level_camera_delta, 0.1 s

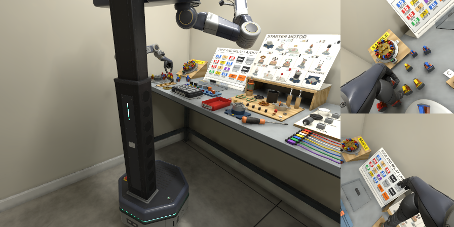R 414 30 1289, 0 100 0, 50 0 87, 96, tips 15 -12 123, 21 106 124, 4 106 125, -13 107 122, -28 104 102. L -15 334 1675, 6 100 4, -87 7 -49, 10, tips 15 -29 124, 15 -65 126, 7 -43 74, -10 -40 66, -21 -39 59. Base. Camera 1267, 0 40 91, 100 1 0

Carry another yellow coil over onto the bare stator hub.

R500500500 L500511500t500500500i500500500m500500500r500500500l500500499 B500500500
